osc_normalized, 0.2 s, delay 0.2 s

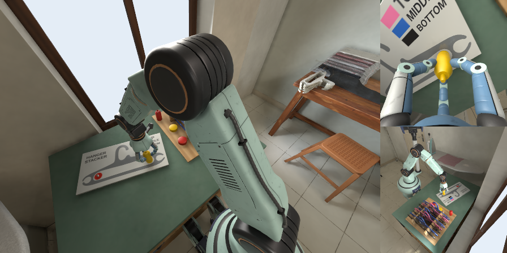R 437 125 73, 0 1 -100, -100 -8 0, 31, tips 0 -24 146, 20 11 146, -20 11 146. Base. Camera 40 163 668, 52 -40 -75, -61 -80 0

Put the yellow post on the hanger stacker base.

[-0.001, -0.003, -0.016, -0.001, 0.000, -0.014, 0.78, 0.000, 0.000, 0.000, 0.000, 0.000, 0.000, 0.000, 0.000, 0.000, 0.000, 0.000, 0.000]
